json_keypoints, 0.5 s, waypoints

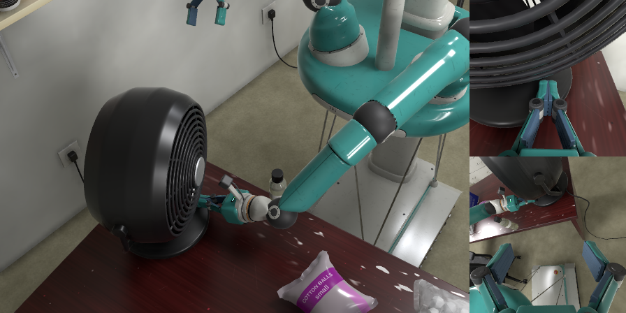R 316 -390 300, 70 26 -66, -4 -92 -40, 96. L 629 -202 45, 12 -93 -34, -99 -13 0, 0. Camera 1283 462 1312, -49 -41 -77, -57 82 -7
{"right": {"points": [231.6, -421.7, 379.3, 317.6, -337.1, 322.8, 313.5, -443.3, 276.4]}, "left": {"points": [614.3, -90.3, 85.5, 619.0, -203.5, 44.8, 638.8, -200.9, 44.8]}}

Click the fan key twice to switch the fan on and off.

{"right": {"points": [231.0, -421.6, 379.5, 317.1, -337.0, 323.1, 313.0, -443.2, 276.7]}, "left": {"points": [614.1, -89.8, 77.7, 618.8, -203.0, 37.0, 638.7, -200.4, 37.1]}}
